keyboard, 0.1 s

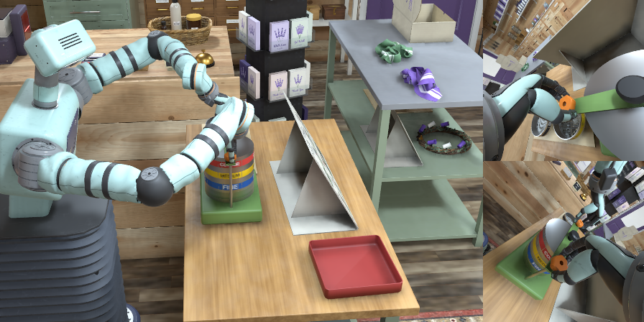R -37 843 1460, 0 100 0, -6 0 100, 24, tips 12 22 104, 18 61 106, 2 57 105. L -54 843 1658, 0 100 1, -82 0 -57, 26, tips 14 -21 105, 19 -59 105, 3 -59 105. Base. Camera 1847, 0 51 86, 100 1 0

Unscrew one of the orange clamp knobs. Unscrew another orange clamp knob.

R> e5 z2 thumb -1 -3 1 index 0 3 1 middle 0 1 1 L> w1 e5 z2 thumb 0 4 1 index 1 -2 1 middle 0 -2 1
